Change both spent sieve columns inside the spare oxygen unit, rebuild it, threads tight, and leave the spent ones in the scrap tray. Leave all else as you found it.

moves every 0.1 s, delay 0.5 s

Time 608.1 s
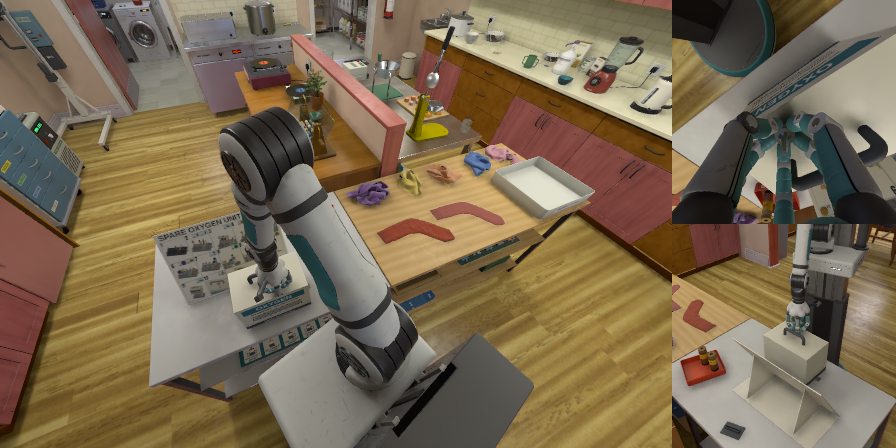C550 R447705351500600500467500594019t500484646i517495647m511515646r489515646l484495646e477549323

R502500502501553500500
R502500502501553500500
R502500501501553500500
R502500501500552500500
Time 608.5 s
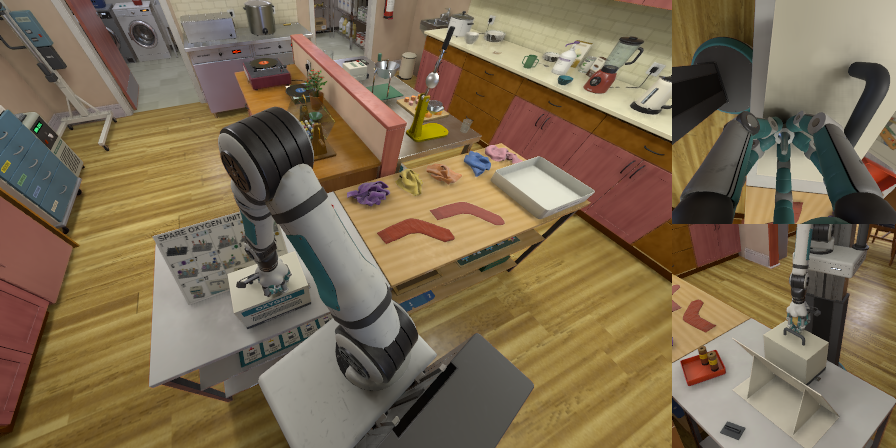C550 R447705351500600500545500589019t500483646i517495647m510515645r489514646l484494646e477549323

R502500501500552500500
R502500501501553500500
R502498501501539500500
R502496500500517500500
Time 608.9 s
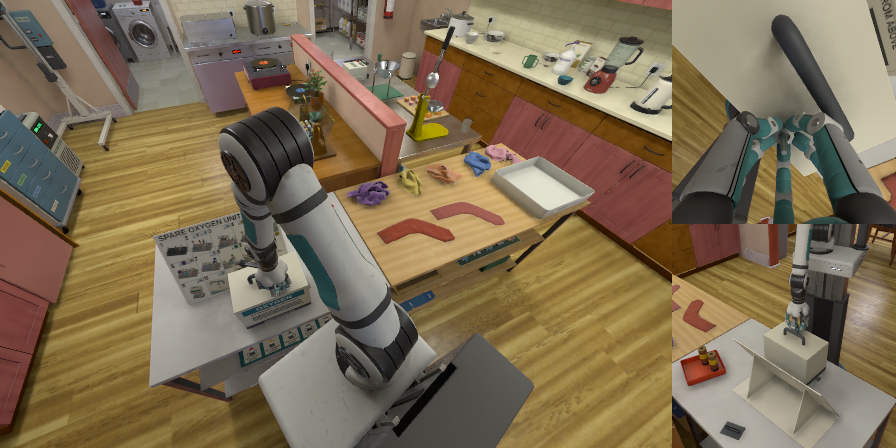C550 R447705351500600500595500530019t500483646i516495646m510515645r489515646l483494646e477549324

R502495500500504500500t500516491i480508487r513481487l520510486
hold
hold
Rt500511494i485506491m492487491r509486491l515507490
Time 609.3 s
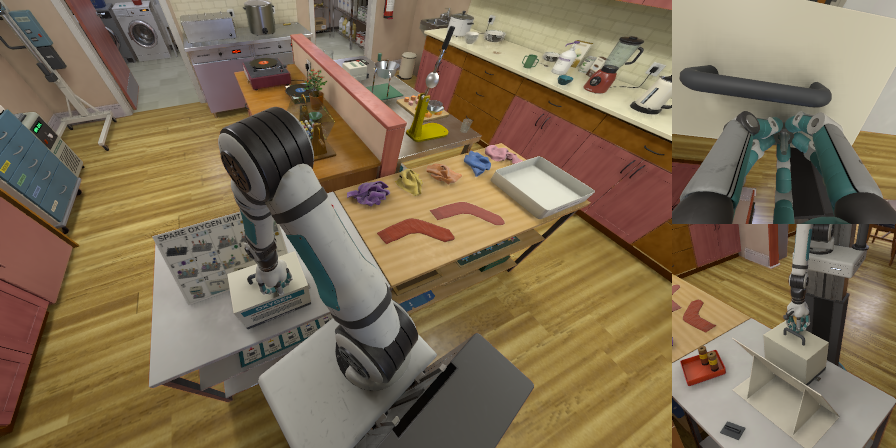C550 R447705351500600500589500455019t500484646i516495646m510515645r488515646l483494646e477549323

R503495499500498500500t500503499i496502498m498496498r503496498l505502498
R503493499t500499500i501500500m500501500r499500500l499500500
R503492499500498500500r500501500
R502492499500498500500t500500499i500500499m500501500r500501500l500501499
R502495499500494500500i500500499m501501500r499501500l500500499
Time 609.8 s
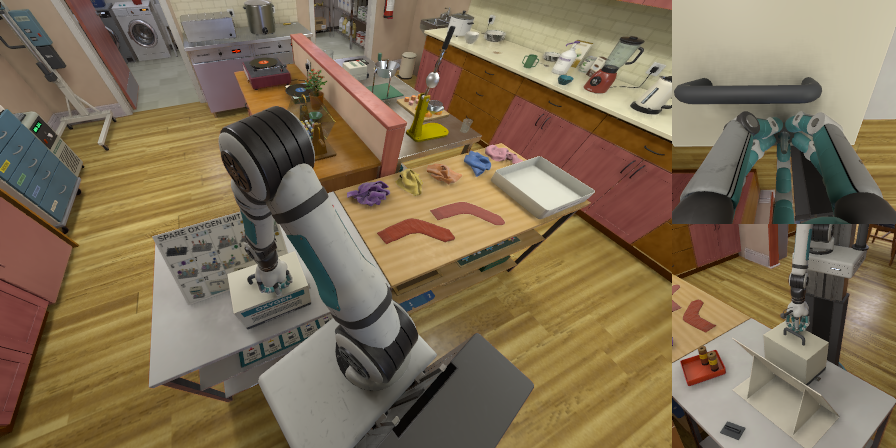C550 R447705351500600500585500448020t500484646i516495646m510515646r488515647l483494646e478548323

R501499499500477500500t500496500i504499500m503503500r498503500l497499500
R501500500500458500500t500495500i505498500m503503500l496499500
R501499500500449500500
R501499500500448500500m501500501r500501500
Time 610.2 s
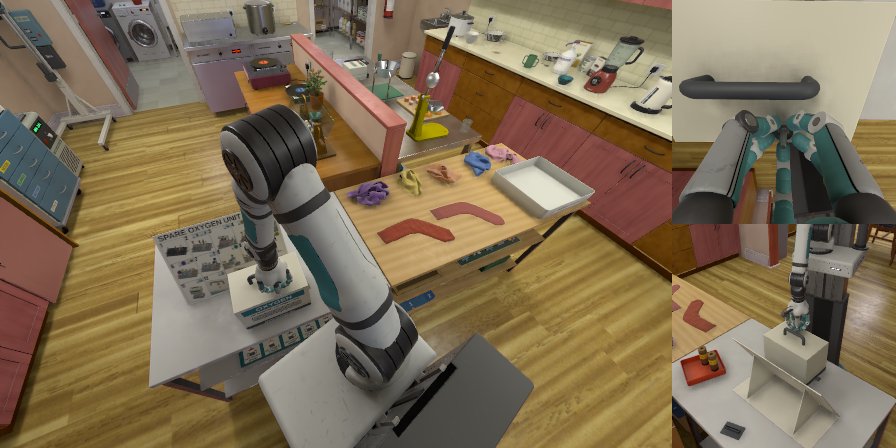C550 R448703350500600500586500450022t500481647i518494647m510516646r488516647l482493647e478547322

R502499500500448500500m501500501
R502499500500448500500
R501499500499448500500
R501499500499448500500
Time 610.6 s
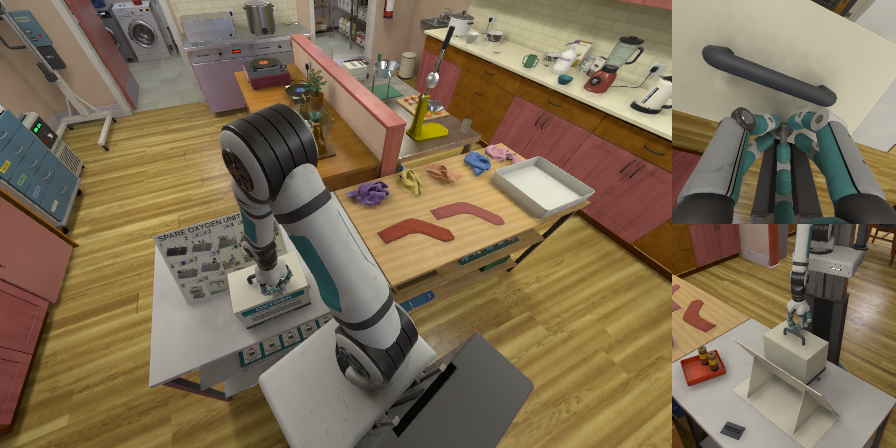C550 R448702350501600500600499491029t500478647i521493646m512519646r486518647l479493646e479547321

R502500500500448501500
R502500499500448501500
R501499499500448500500
R501499500500448500500
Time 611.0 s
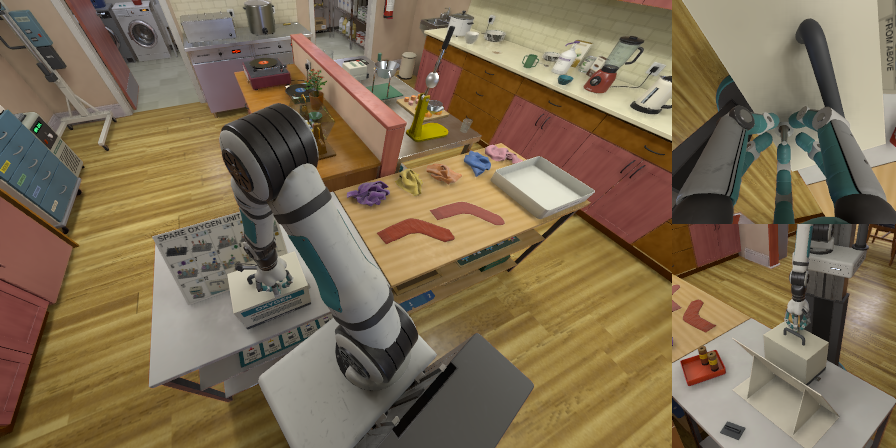C550 R448702350501600500576499564031t500477646i522493646m514519647r486519647l478493646e479547321

R501499500500448500500
R502499500500448500500
R502499500500448500500
R501499500500448500500
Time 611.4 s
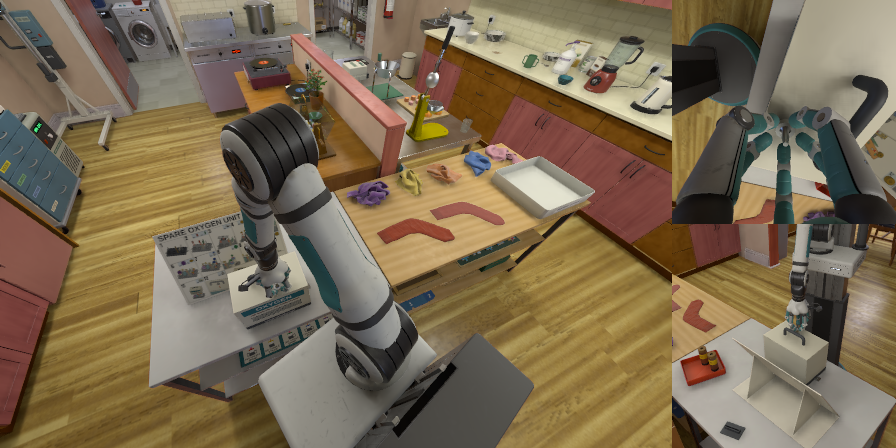C550 R448702350500600500508500600031t500477646i522493646m514519647r486519647l478493646e479547321

R501499500500448500500
R501499500500448500500
R502499500500448500500
R502499500500448500500
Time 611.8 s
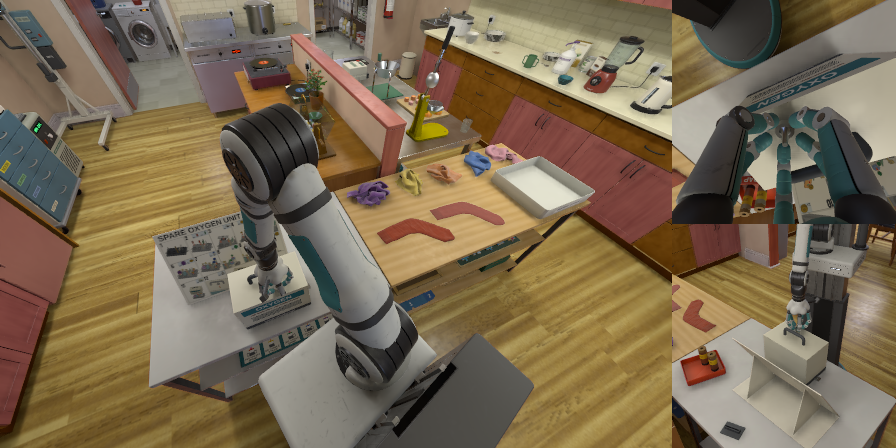C550 R448702350500600500435500576031t500477646i522493646m514519647r486519647l478493646e479547321

R502499500500448500500
R501500500500448500500
R501500499500448500500
R501500499500448500500
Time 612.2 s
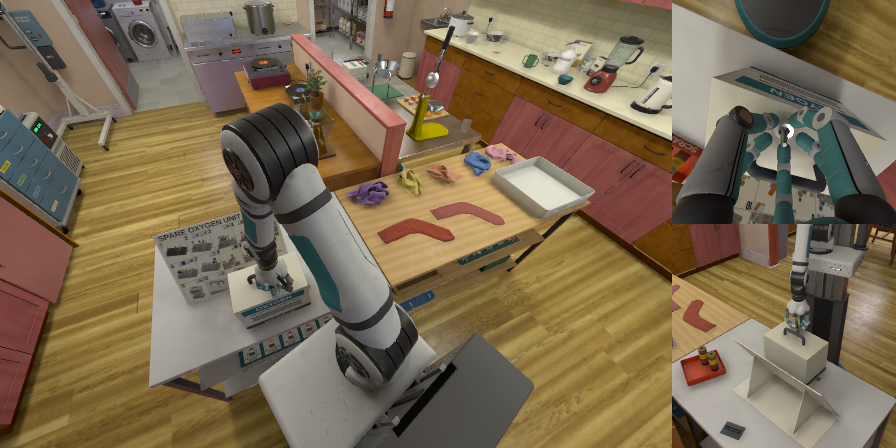C550 R447702350500600500400500507031t500477646i522493646m514519647r486519647l478493646e479547321

R502500500500448500500
R502500500500448500500
R502500500500448500500
R501501500500448500500
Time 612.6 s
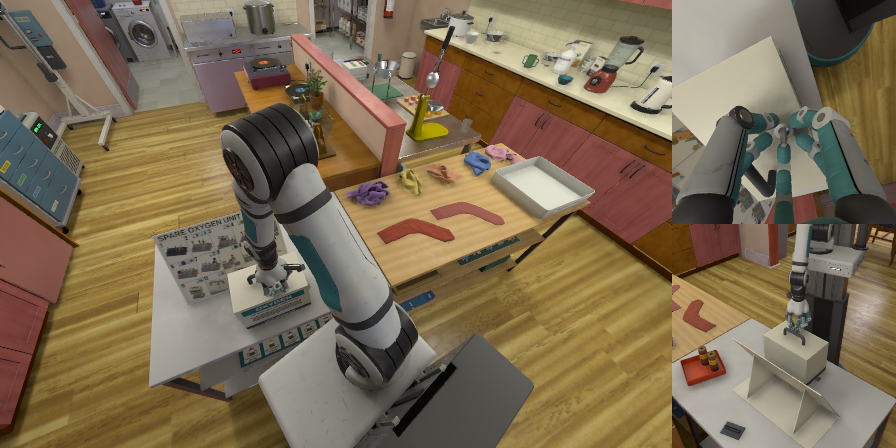C550 R447702350500600500425500434031t500477646i522493646m514519647r486519647l478493646e479547321

R501501500500448500500m500499500r501499500
R501501500500461500500t500504500i497501500m498496500r503496500l503501500
R501503501500482501500t500505500i496502500m497496500l504502500
R501503501500495501500t500505500m496496499r504495499l504502500
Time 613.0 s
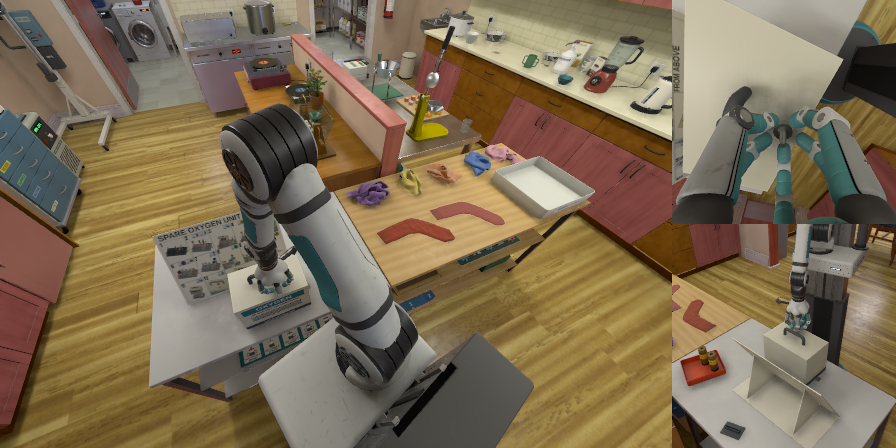C550 R448703350500600500494500400031t500477646i522493646m514519647r486519647l478493646e478547322

Rt500505500i496501500m496495499r502497499l504502500
Rt500499500i496501500m500499500r501499499l499500500
Ri495501500
Rt500506497i495502497m495494496r505494496l507502496
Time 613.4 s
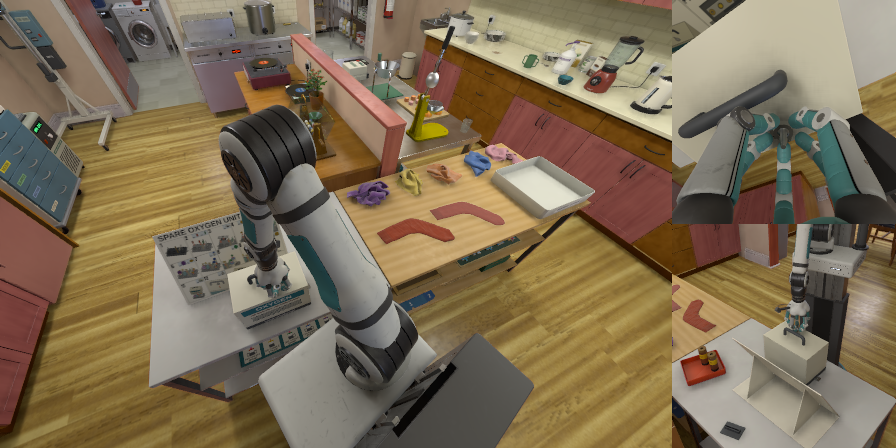C550 R447703351501600500555500417026t500479647i521493646m513517647r488517647l479493646e478548322

R502500500500514500500t500513494i487504491m490487491r510487491l516505492
R501500500500536500500t500517491i480507486m486480486r514480486l523507487
R501499500500549500500t500512495i486505492m490485491r510485491l516505492
R502499500500552500500t500512494i485506491m489485490r510484490l516505491
R502499500500552500500t500514492i482508489m486482487r511481487l519506489
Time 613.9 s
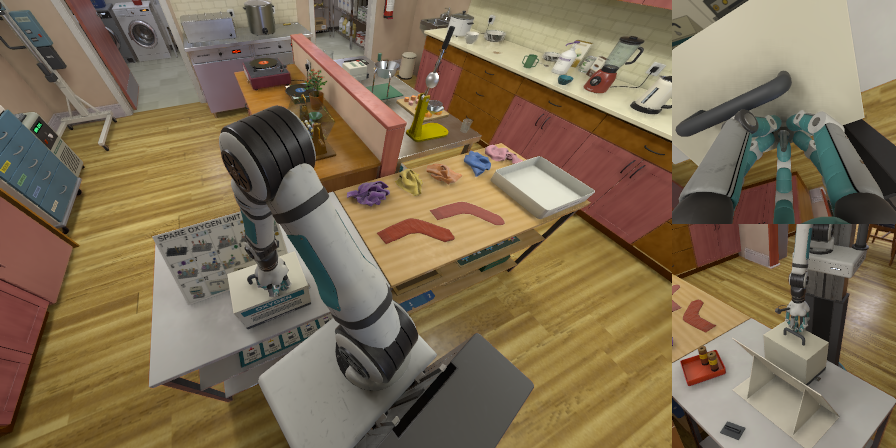C550 R447704351500600500557500418023t500480647i517494647m512516647r488516647l480494647e477548323

R502499500500553500500t500516491i480508487m485480485r512479486l521506487
R501499500500553500500i481509487
R501499500500552500500r512479485
R501499500501552500500l521507487
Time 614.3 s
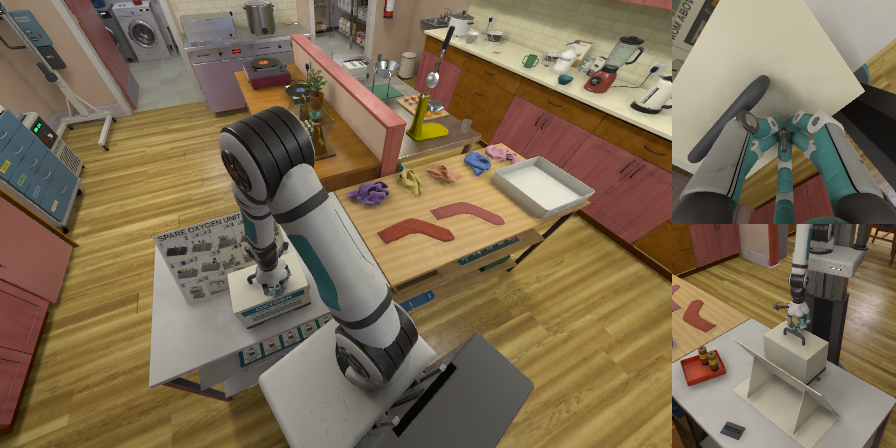C550 R447704351500600500515500401019t500483646i516494646m511514647r490516646l483495646e477548323

R501499500501553500500
R501499500500553500500
R501499500500552500500
R501499501500552501500
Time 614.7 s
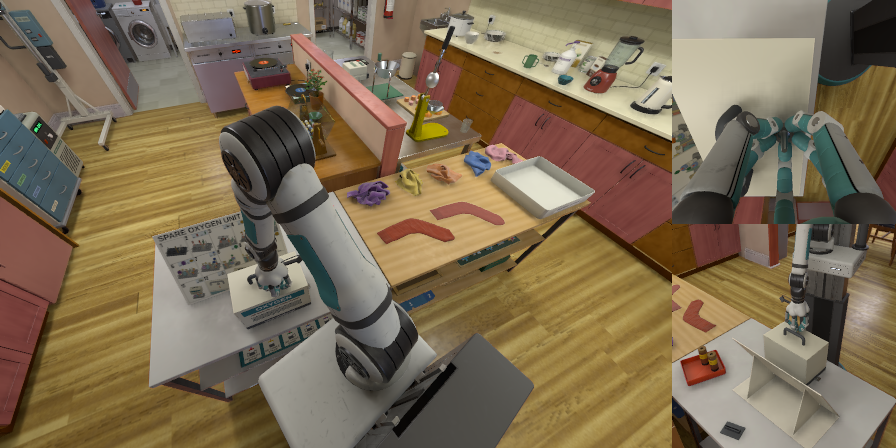C550 R447704351500600500440500420019t500483646i516494646m511514647r490515646l483495646e477548323

R501499501500553501500
R501499501500553500500
R502499501500552500500t500516490i481510488r511479486l520508487
R502499501500552500500
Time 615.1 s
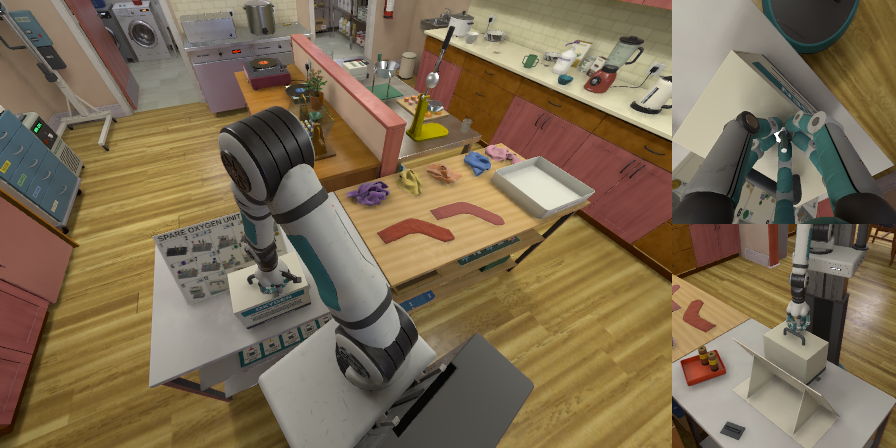C550 R447704351501600500401501487019t500483646i516494646m511514647r490515646l483495646e477548323

R502499501501553500500
R502499501501553500500
R502499501500553501500
R502499501500553501500
